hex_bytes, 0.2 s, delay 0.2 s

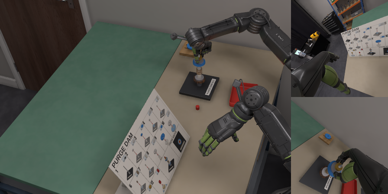R 121 1264 1507, 0 100 -1, 38 1 92, 30, tips 15 25 125, 24 70 125, 7 69 126, -10 40 66, -22 39 60. L 131 1095 860, 0 100 0, 98 0 21, 96, tips 15 12 123, 21 -106 124, 4 -106 125, -13 -107 122, -28 -104 102. Base. Camera 1459, -7 70 71, 99 10 0

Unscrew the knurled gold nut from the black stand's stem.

8067FD7FC8017FE7F7CCF7FE84C8008017C27F78007B47FF800800800800800800800800800800800800000800800800800800800800800800800800800800800800800800800
